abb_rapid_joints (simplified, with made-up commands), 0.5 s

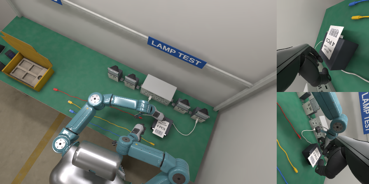R joints 148 21 -82 125 90 -108 76, 451 -88 219, 12 -42 -90, 96 26 0, 8, tips 17 30 106, 18 64 108, 6 43 74. L joints 113 7 -81 76 81 -56 -27, 648 -103 95, 44 0 -90, -1 100 0, 12, tips 18 -28 107, 17 -66 108, 6 -43 74. Torso joints 87. Base. Camera 283 -94 1289, 32 15 -93, 57 -82 6
T_ROB_R: MoveAbsJ [147.6,21.2,-82.3,124.7,90.1,-107.7,75.5], v10, fine, tool0;
T_ROB_R: g_MoveTo 8.4;
T_ROB_R: Set_thumb [17.5,30.0,106.3];
T_ROB_R: Set_index [17.9,63.7,107.6];
T_ROB_R: Set_middle [6.0,43.1,74.2];
T_ROB_L: MoveAbsJ [112.7,6.8,-80.9,76.0,80.9,-55.9,-27.1], v10, fine, tool0;
T_ROB_L: g_MoveTo 11.7;
T_ROB_L: Set_thumb [17.7,-28.1,106.5];
T_ROB_L: Set_index [17.3,-66.2,107.8];
T_ROB_L: Set_middle [6.5,-43.3,74.0];
Set_torso [87.2];
Set_base [0.0,0.0,0.0];

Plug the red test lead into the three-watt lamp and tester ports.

T_ROB_R: MoveAbsJ [149.0,20.2,-87.1,124.2,88.8,-103.4,76.2], v40, fine, tool0;
T_ROB_R: g_MoveTo 13.0;
T_ROB_R: Set_thumb [17.5,27.0,106.3];
T_ROB_R: Set_index [17.9,66.7,107.6];
T_ROB_R: Set_middle [5.9,43.3,74.5];
T_ROB_L: MoveAbsJ [113.3,18.1,-83.0,93.5,72.4,-57.8,-9.6], v150, fine, tool0;
T_ROB_L: g_MoveTo 15.7;
T_ROB_L: Set_thumb [17.7,-25.0,106.6];
T_ROB_L: Set_index [17.3,-68.2,107.8];
T_ROB_L: Set_middle [5.7,-43.7,74.0];
Set_base [-0.2,0.0,0.0];
